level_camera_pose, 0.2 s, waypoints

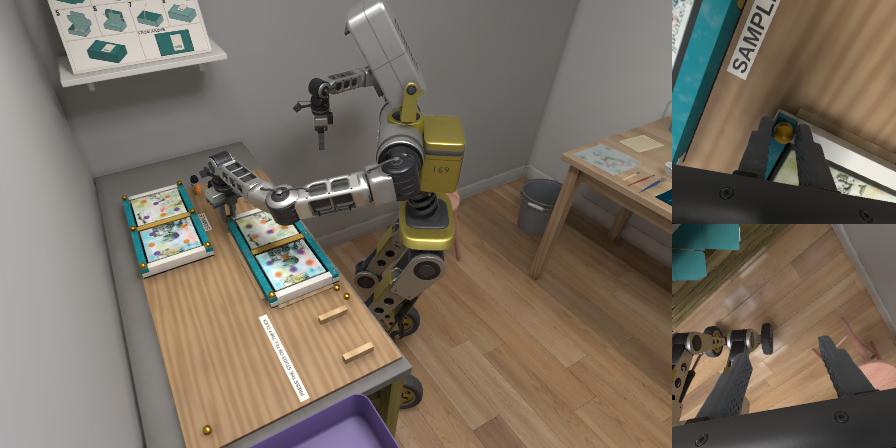R -62 811 1476, 0 100 0, -6 0 100, 66. L -358 880 1120, -9 99 9, 74 1 67, 24. Base. Camera 944, -1 63 77, 100 1 0
R485703619500600500494500600066 L410720530491599509574501567024 B500500500

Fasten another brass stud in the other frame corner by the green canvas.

L411718530495600504574501567024
